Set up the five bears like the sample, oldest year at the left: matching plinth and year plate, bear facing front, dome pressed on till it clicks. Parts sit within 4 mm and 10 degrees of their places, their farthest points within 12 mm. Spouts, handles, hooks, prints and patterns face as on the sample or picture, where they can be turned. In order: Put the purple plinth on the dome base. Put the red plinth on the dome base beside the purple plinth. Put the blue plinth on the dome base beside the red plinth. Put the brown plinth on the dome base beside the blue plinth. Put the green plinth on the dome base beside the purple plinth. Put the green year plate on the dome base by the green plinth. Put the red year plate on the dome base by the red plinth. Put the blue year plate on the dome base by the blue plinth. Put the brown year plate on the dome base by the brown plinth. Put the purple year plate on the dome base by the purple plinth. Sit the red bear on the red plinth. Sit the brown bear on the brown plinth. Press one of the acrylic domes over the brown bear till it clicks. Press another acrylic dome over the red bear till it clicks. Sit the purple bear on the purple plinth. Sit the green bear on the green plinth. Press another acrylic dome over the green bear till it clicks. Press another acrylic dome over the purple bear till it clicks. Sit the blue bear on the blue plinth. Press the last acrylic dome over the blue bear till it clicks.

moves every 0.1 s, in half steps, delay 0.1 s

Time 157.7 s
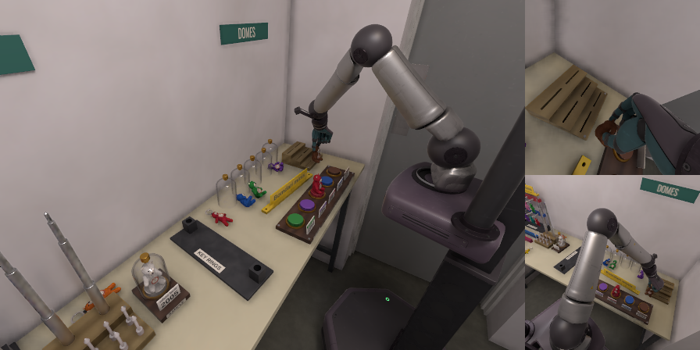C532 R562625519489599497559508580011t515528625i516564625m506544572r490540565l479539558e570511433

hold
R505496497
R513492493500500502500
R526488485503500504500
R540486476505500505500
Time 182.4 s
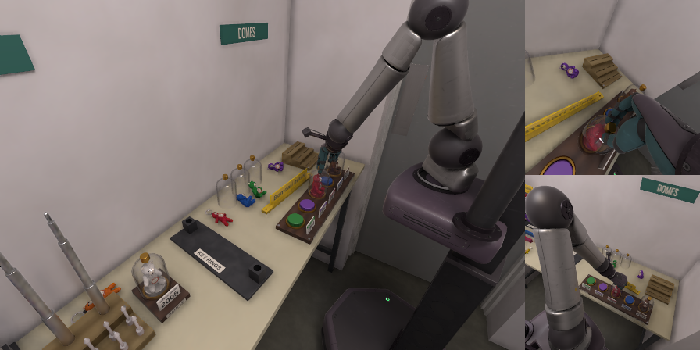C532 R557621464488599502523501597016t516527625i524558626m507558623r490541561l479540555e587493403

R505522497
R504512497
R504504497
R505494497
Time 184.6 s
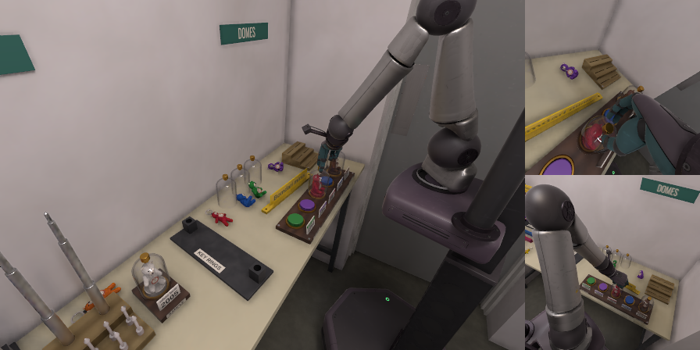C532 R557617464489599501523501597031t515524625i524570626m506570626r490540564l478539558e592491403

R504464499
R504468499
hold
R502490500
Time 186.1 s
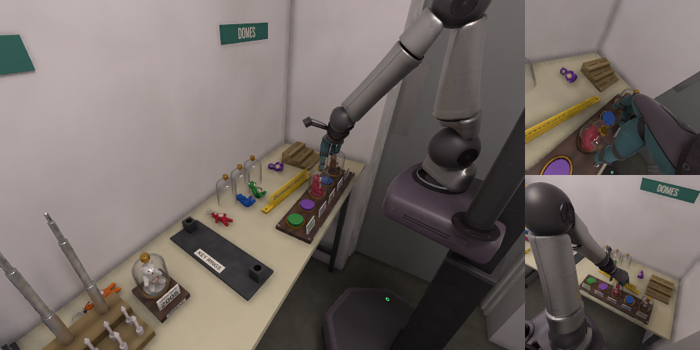C532 R557612463489599501523501597066t515492624i518603625m506543584r490540566l479539560e599488404

hold
Ri499500500m500499498
hold
hold
R493496514t500511502i500495502
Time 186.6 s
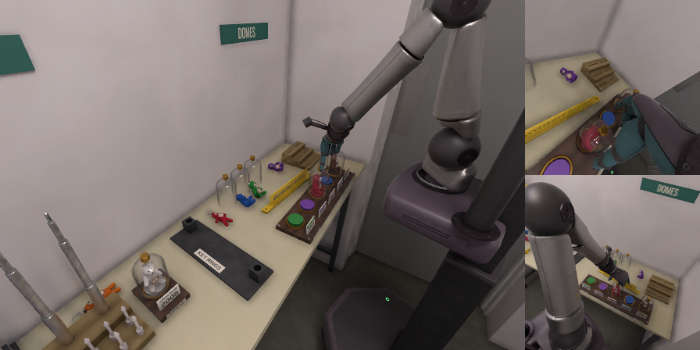C532 R557612463489599501523501597071t515488623i515605624m506543575r490540566l479539560e599488404

R479496529t500518502i500489502
R458502555500500498500i500489501
R442512577499500496500t500512500i500488500
R427522592499500494500t500512500i500490500
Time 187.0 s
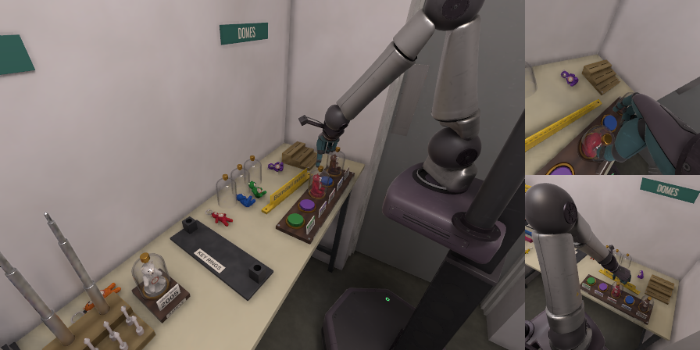C532 R553612468489599501523501597049t516504625i515594626m506544575r490540566l479539560e596489405

R422528601t500514500i500489500
R418534602499500496500t500506500i500489500
R421538604499500496500t500503500i500489500
R420540602501500496500t500501500i500495500
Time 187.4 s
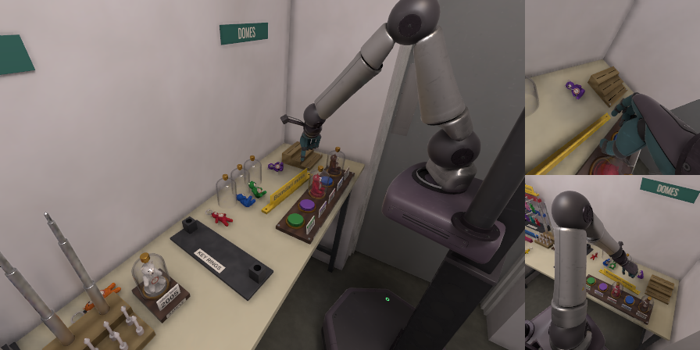C532 R540616484492600500523501597030t516516625i515580626m506544575r490540566l479539560e582496414

R420544602501500496500i500496500
R422546599501500496500t500503500e437580582
R422550599499500496500t500503499i500494499m500500499
R426556598499500496500t499500500i500499500
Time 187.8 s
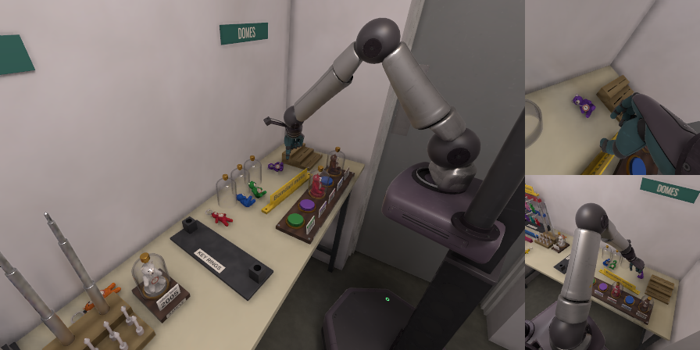C532 R527624500496600500523501597026t515518625i515575626m506543575r490540566l479539560e571508425

R427560596499500496500t500501500
R430568587499500496500m500500501
R438572578t500501500
R454568556502500498500
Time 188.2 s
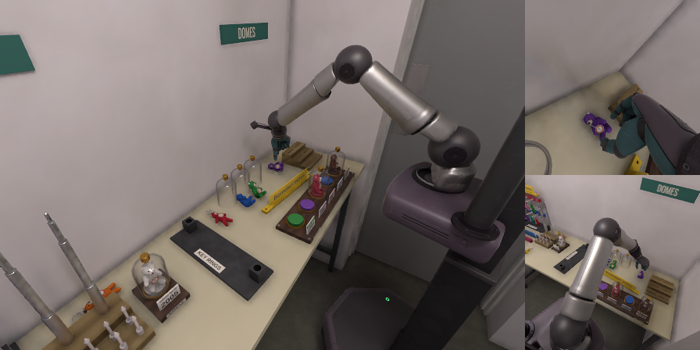C532 R515633515499600499523501597024t515519625i515574626m506543574r490540566l479539560e563523439

R473556538
R487536519
hold
hold
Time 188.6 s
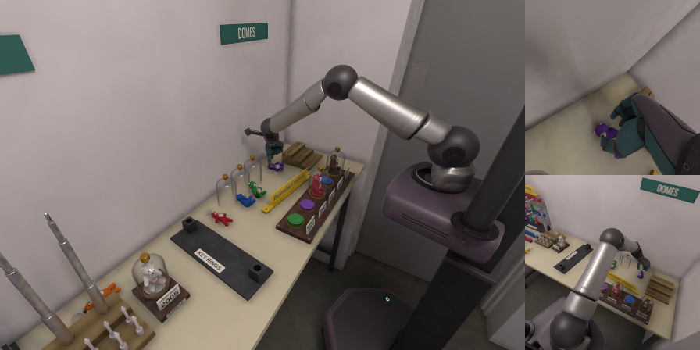C532 R510642521500600500523500597024t515519624i515574626m506543575r490540566l479539560e558536445

hold
hold
R504510499
R504522499
R504530499
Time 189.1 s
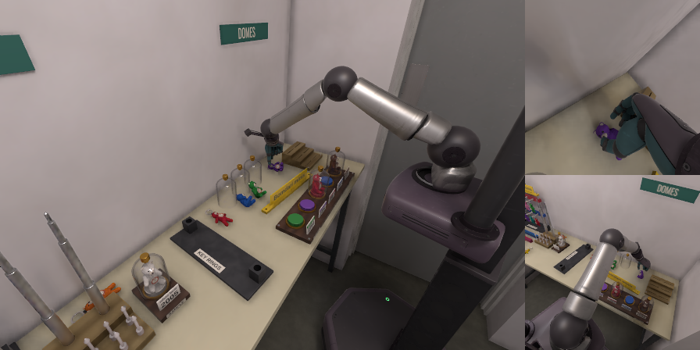C532 R510643522500600500523500597024t515519624i515574626m506543575r490540566l479539560e558537445

R502532500
R502530500
R502526500
R502516500
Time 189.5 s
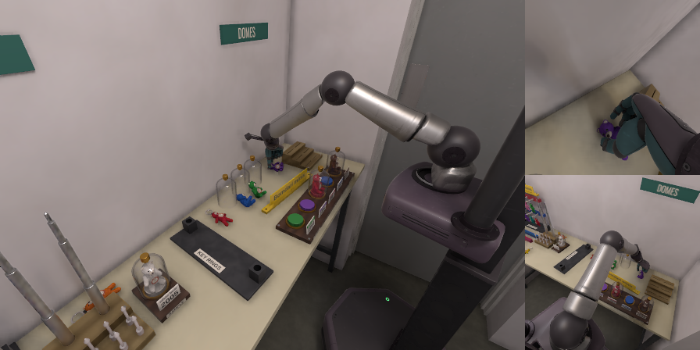C532 R510648522500600500523500597024t515519624i515574626m506543575r490540566l479539560e556541446

hold
hold
hold
hold
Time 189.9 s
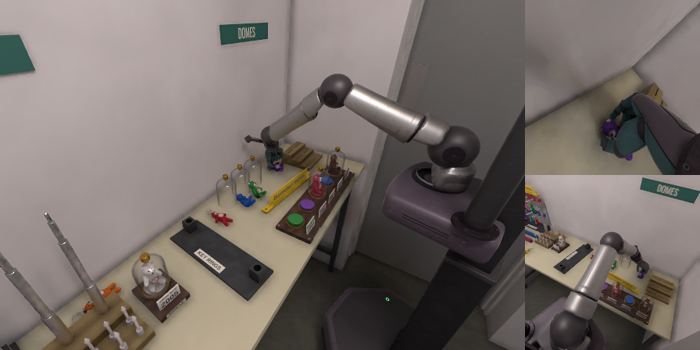C532 R510650522500600500523500597024t515519624i515574626m506543575r490540566l479539560e556542446

Rt500511500i500494500
hold
Rt500505500i500494500
Rt500503500i500494500
Ri500498499m500500499
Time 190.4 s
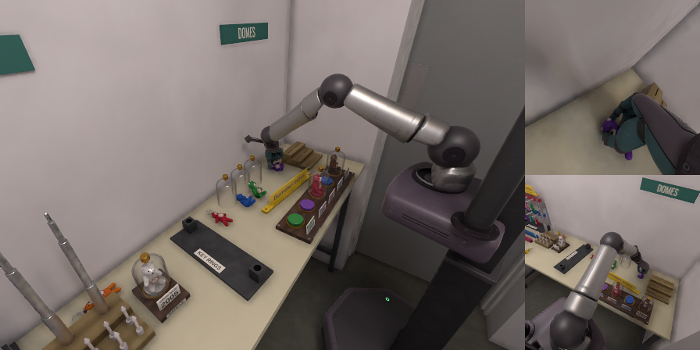C532 R510650521500600500523500597013t515528625i515569626m506543575r490540566l479539560e556542446

Ri500498499r500500499l500500499
R504496499t500503499i500498499m500500498
R506490499
R512478498r500500499l500500499
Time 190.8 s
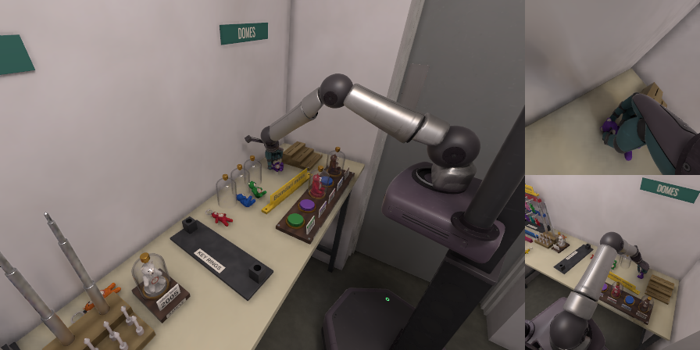C532 R510650521500600500523500597010t515530624i516566625m506543573r490540565l479539559e556542446

R520462496
R531450494
R545444489
R555446487
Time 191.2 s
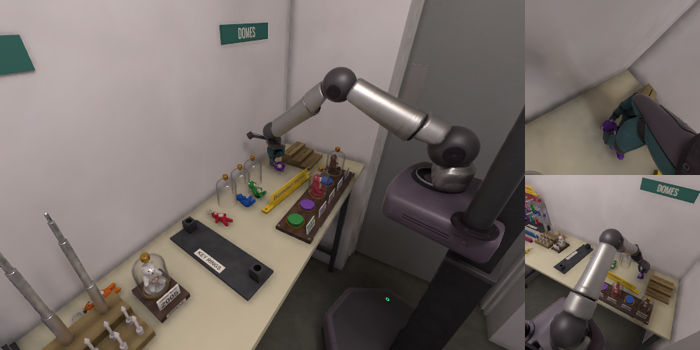C532 R513645521499600500523500597009t515530624i516565625m506543573r490540564l478539558e557538444

R560450486e533434489
R556450485e533438489
R548448484e533442489
R535438479498498498500e533442481
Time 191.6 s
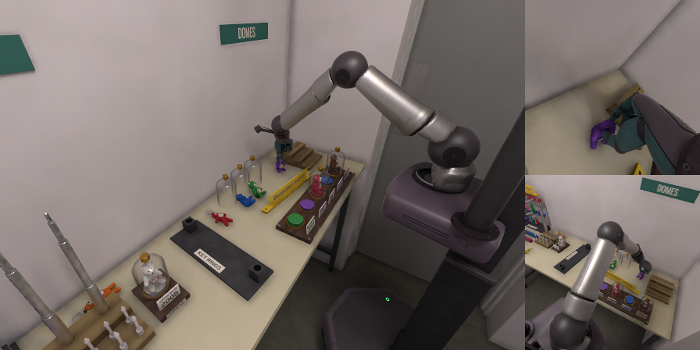C532 R521637519499600500523500597009t515530624i516565625m506543573r490540564l478539558e562527442

R520428469498494498500
R511420451500488498500
R508420427500482500500
R506428407500478498500
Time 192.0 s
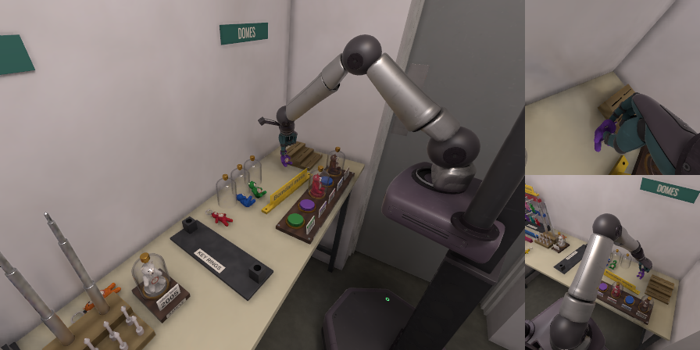C532 R524626513500600500519500598009t515530624i516565625m506543573r490540564l478539558e567517438

R507440391500474498500
R507456380500472498500
R508468374500470498500
R509480372500470498500
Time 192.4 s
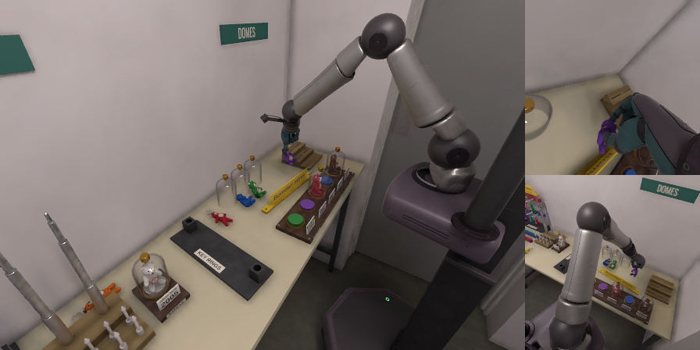C532 R525617496501600500505500600009t515530624i516565625m506543573r490540564l478539558e574505426

R509488370500470498500
R509498370500470498500e533468438
R509508370502470498500e527476440
R508520376502470498500
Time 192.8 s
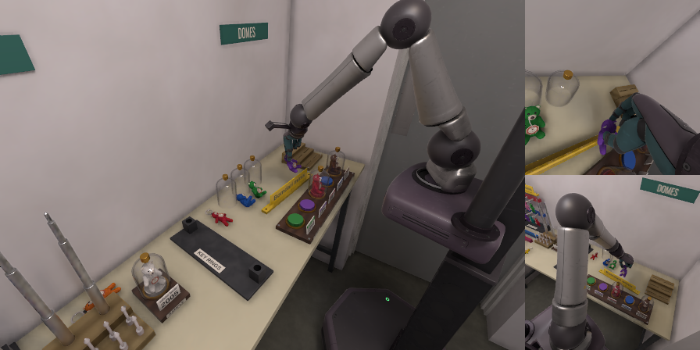C532 R526615476502600501489500599009t515530624i516565625m506543573r490540564l478539558e579498415

R508530384500472498500
R507538403500476498500
R506542425500482500500
R504538450500488500500
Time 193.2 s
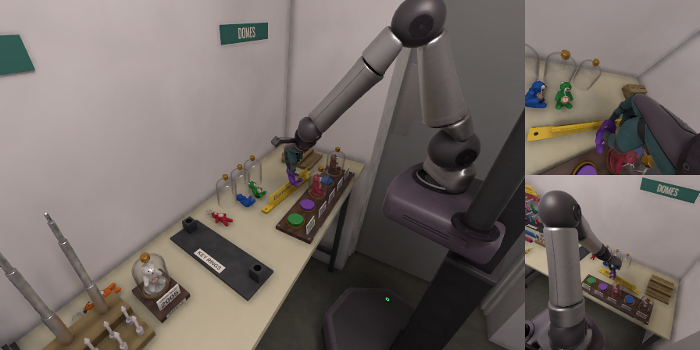C532 R527620458503600502474499597009t515530624i516565625m506543573r490540564l478539558e581497406

R504530471
R503520485
hold
hold
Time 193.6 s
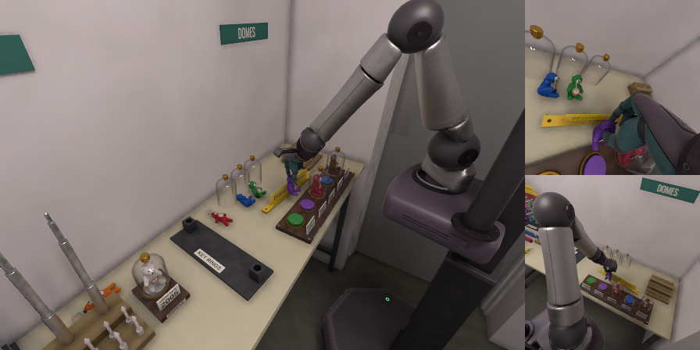C532 R527625453503600502470499595009t515530624i516565625m506543573r490540564l478539558e578499401

hold
hold
hold
hold
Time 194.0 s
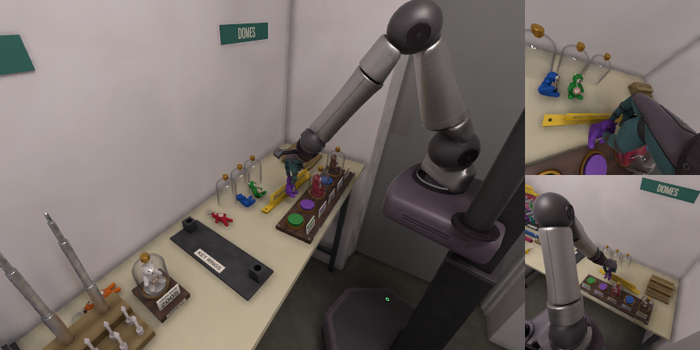C532 R527625453503600502470499595009t515530624i516565625m506543573r490540564l478539558e578499401

hold
hold
hold
hold
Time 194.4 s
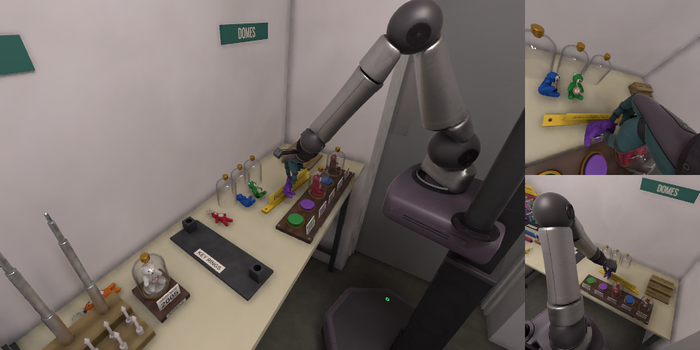C532 R527625453503600502470499595009t515530624i516565625m506543573r490540564l478539558e578499401

hold
hold
hold
hold
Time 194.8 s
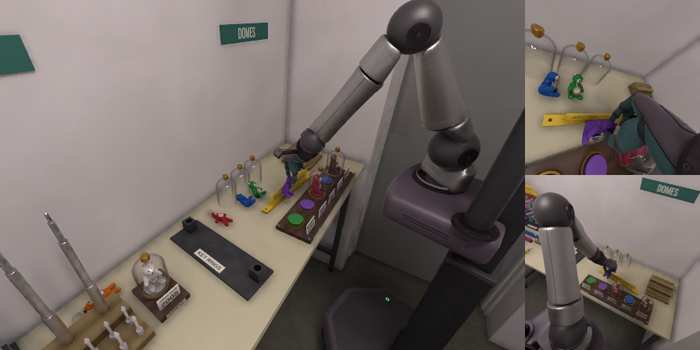C532 R527625453503600502470499595009t515530624i516565625m506543573r490540564l478539558e578499401

hold
R505494497
R511490494
R524488485502502502500
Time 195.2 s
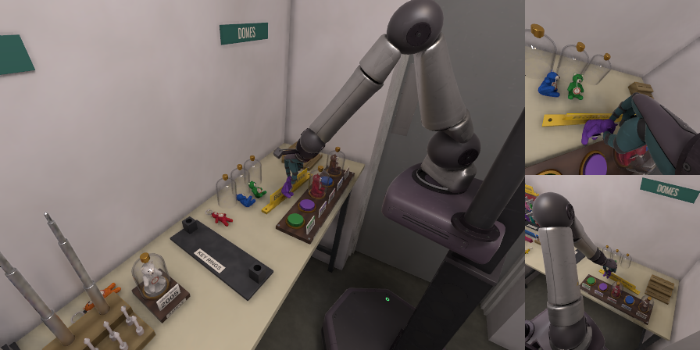C532 R527625452503600502470499595009t515530624i516565625m506543573r490540564l478539558e578499401

R536490476504502501500
R548500466506504501500
R557508458506506501500
R555518460504506501500
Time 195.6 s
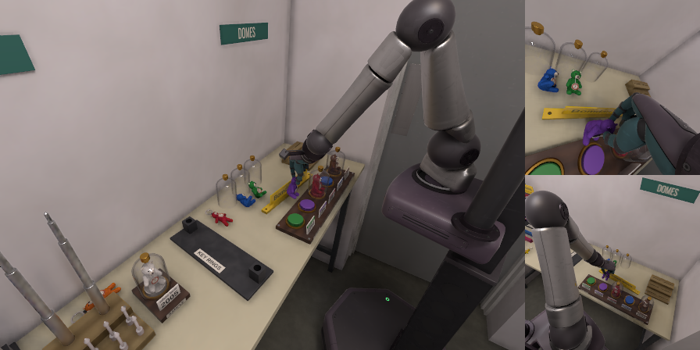C532 R532624449502600504471497596009t515530624i516565625m506543573r490540564l478539558e581498398

R548524466504506501500
R536526476
R523524483
R515520491
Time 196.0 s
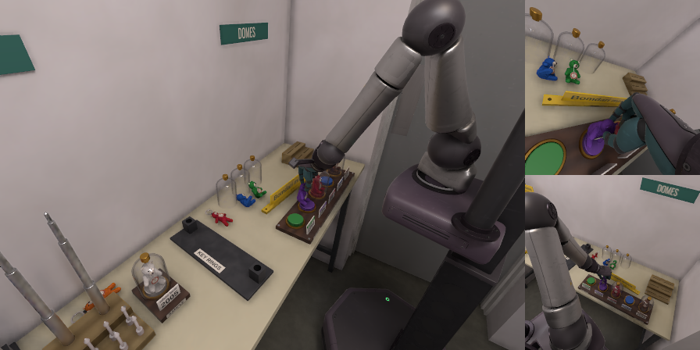C532 R539628443502600506474495596009t515530624i516565625m506543573r490540564l478539558e581499390

R509516496
R510512498
R512510500
R512506500
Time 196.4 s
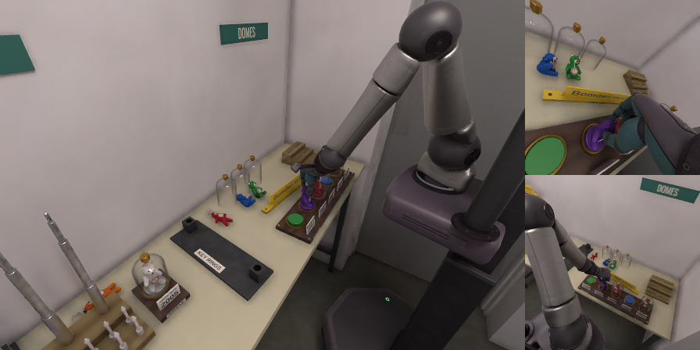C532 R540630443502600506474495597009t515530624i516565625m506543573r490540564l478539558e578501388

R512502500
R508500500
hold
hold
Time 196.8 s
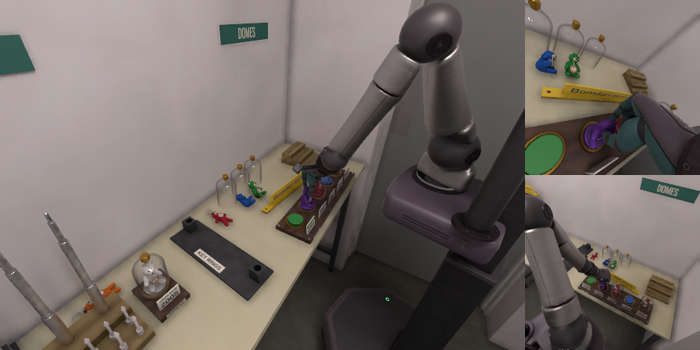C532 R542631443502600506474495597009t515530624i516565625m506543573r490540564l478539558e578502387

hold
R502498500500500502500t500499500i499500500
Rt500495500i500504500m500500501r500500501l501500501
R502496500t500491500i500507500
R502494500t500491500i500508500m500500502r500500502
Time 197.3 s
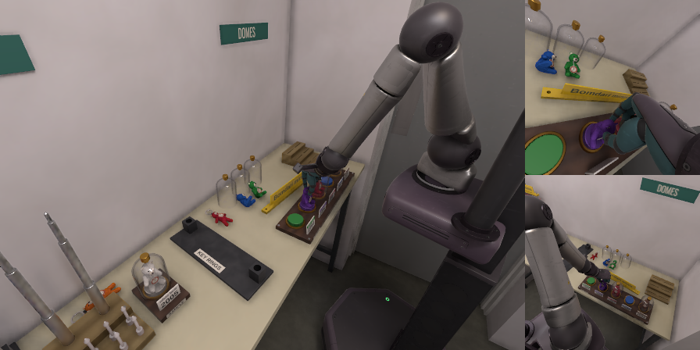C532 R542631443501600506474494597011t515529624i515566625m506543573r490540564l478539558e578502386

R502480502m500500501l500500501
R500464502
R485446509500508502500
R465440519498516502500
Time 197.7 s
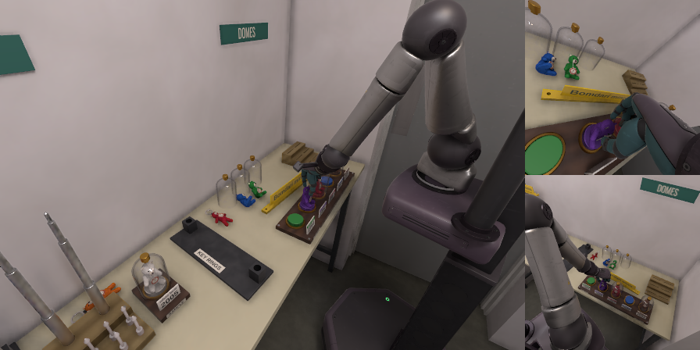C532 R541629443501600506474494597023t515520624i515574625m506543574r490540566l479539560e580500388

R436458535497528505500
R413484546495538507500
R397508555496544509500e426544547
R389522557496548509500
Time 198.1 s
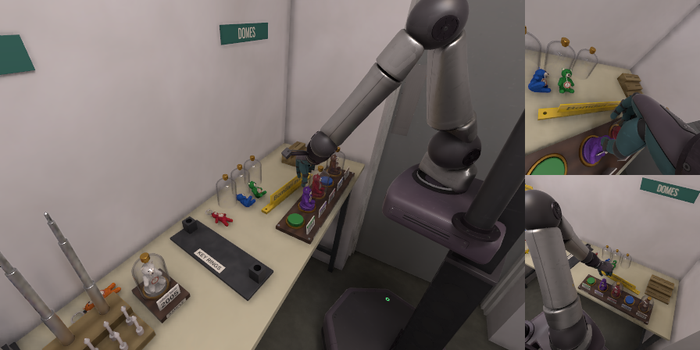C532 R531622448499600505490495599024t515520624i515574625m506543574r490540566l479539560e579499396

R389528559496548511500
R389530557496548511500
R389532557496548511500
R389534557498548513500
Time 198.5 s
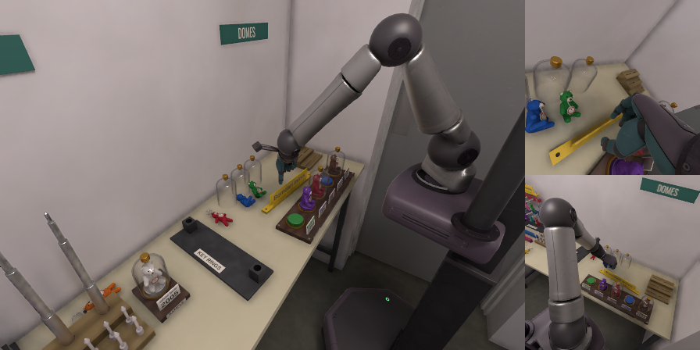C532 R515625456496600504513497599024t515520624i515574625m506543574r490540566l479539560e568507402

R393538554498546513500
R402538550500544510500
R422532538500534508500
R444526527501524506500
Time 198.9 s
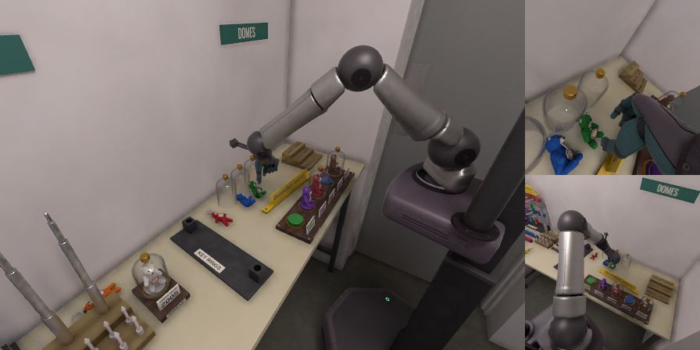C532 R497631465491599505539499592024t515520624i515574625m506543574r490540566l479539560e555522409

R469516516501514506500
hold
hold
hold
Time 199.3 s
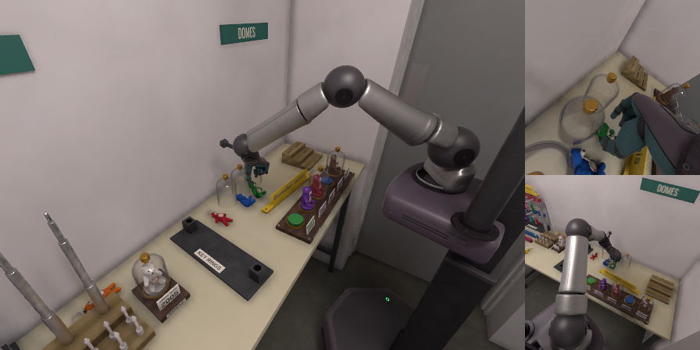C532 R490635469489599506549500587024t515520624i515574625m506543574r490540566l479539560e551531412

hold
R502510502
R502520502
R503528504
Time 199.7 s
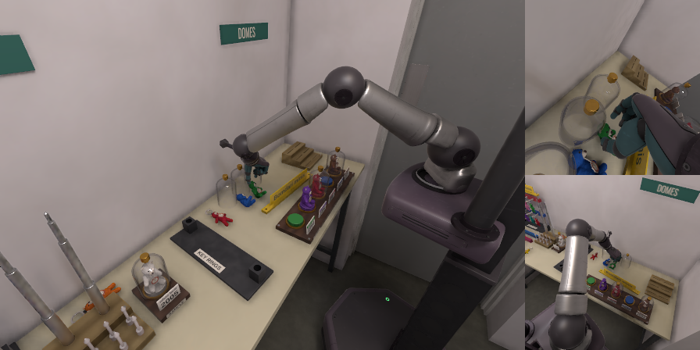C532 R489636469489599506549500587024t515520624i515574625m506543574r490540566l479539560e550532412

R501530504
R501528504500500500500
R500524502
R500516500
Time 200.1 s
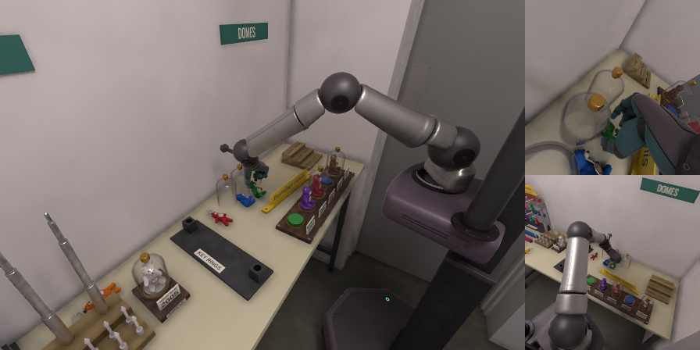C532 R489641469489599506549500587024t515520624i515574625m506543574r490540566l479539560e548536413

hold
hold
hold
hold
Rt500510500i500489500
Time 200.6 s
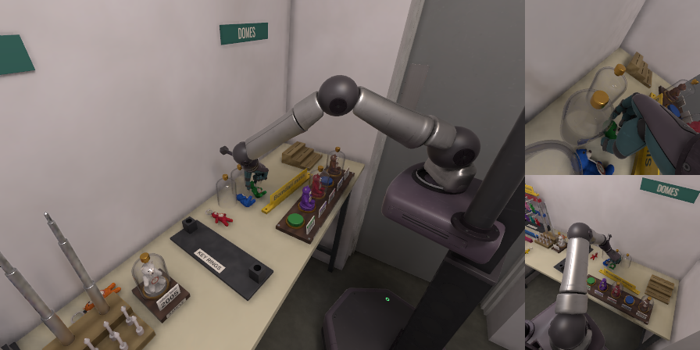C532 R489643469489599506549500587024t515520624i515574625m506543574r490540566l479539560e548537413

Rt500501500i500499500m500500499r500500499l500500499
Rt500503500i500497500m500501500r500500499l501500500
Rt500503500i500496500m500500501r500499500
Rt500504500i500496500m500500501r500500501
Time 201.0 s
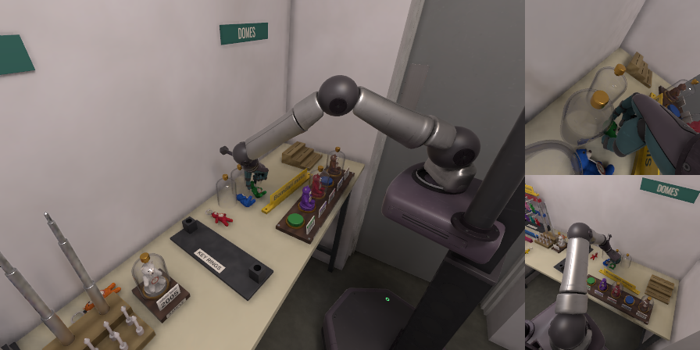C532 R489643469489599506549500587017t515524624i515569625m506544574r490540566l479539560e548537413

Rt500504500i500496500
Rt500499500i500499500
Rt500500499m500500499r500500499l500500499
R506496499i500498500m500500498r500500498
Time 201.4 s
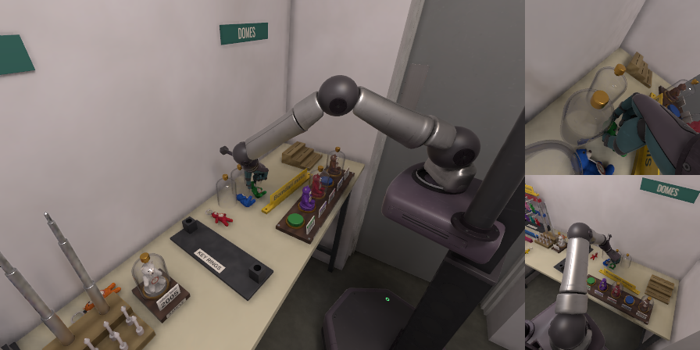C532 R489643469489599506549500587013t515527624i515567625m506543575r490540566l479539560e548537413

R509494496t500501500
R518488488l500500499
R529482480
R535474473
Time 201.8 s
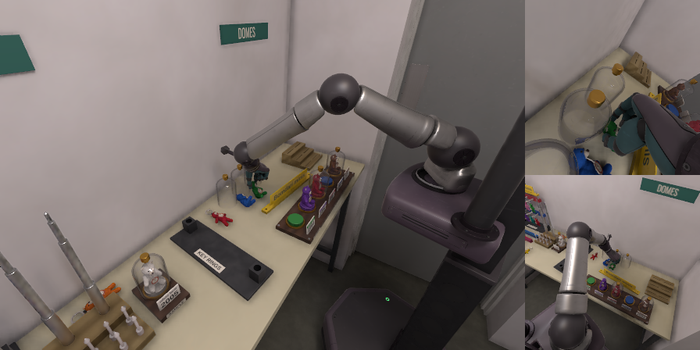C532 R490642469489599506549500587013t515527624i515565626m507543573r490540565l479539559e548536412

R539466470t500502500e522454485
R535456473
R527444480
R519430484500500498500i500498500
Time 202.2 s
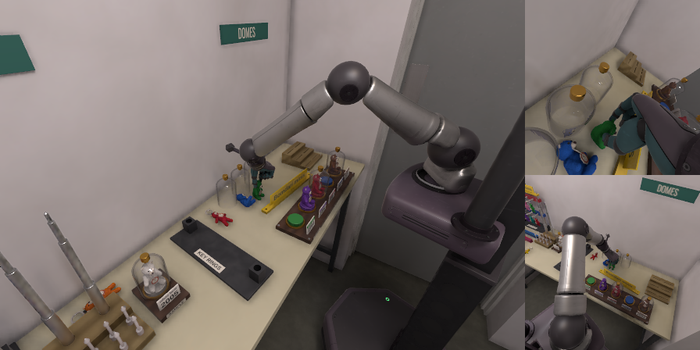C532 R496636464489599506549500587012t515528624i515566626m507543573r490540565l479539558e552529410

R517416484
R528410476501502496500
R540412464505504495500t500502500i500498499
R557432448506506491500
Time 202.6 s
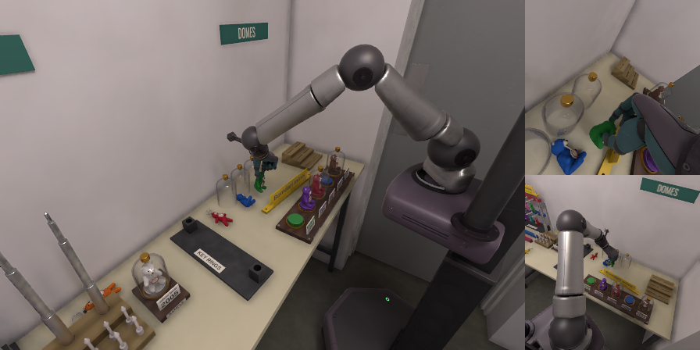C532 R499624461490599507549499587011t515528624i515565626m507543573r490540565l479539558e557520407

R568456433508508488500
R574486430508508488500
R574512430508508488500
R564530440506508491500
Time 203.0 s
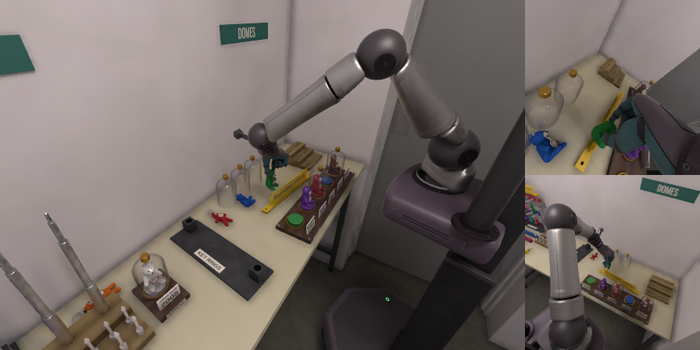C532 R509617451496599511552493585010t515528624i515564625m507543573r490540565l479539558e564512401

R550540453505506493500
R535538469503504495500
R521530482
R513518491
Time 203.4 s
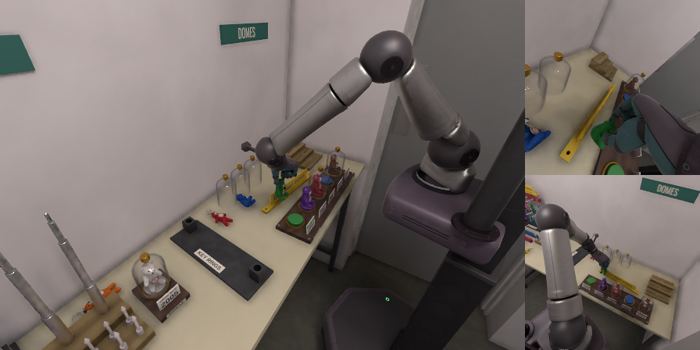C532 R516623444500599514554488583010t515528624i515564625m507543573r490540565l479539558e564513395

R507510496
hold
hold
hold
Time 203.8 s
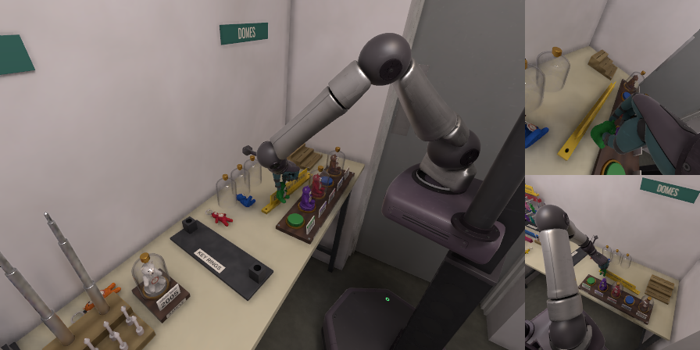C532 R517625443500599514554488583010t515528624i515564625m507543573r490540565l479539558e563514394

R502498500
hold
R503494495
R508490490
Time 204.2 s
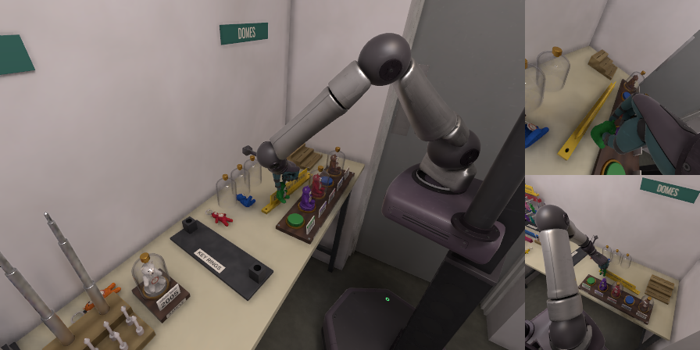C532 R517625443500599514554488583010t515528624i515564625m507543573r490540565l479539558e563514394

R515488475
R523488461498500498500
R530492445496500499500e520480490
R534498434494500499500
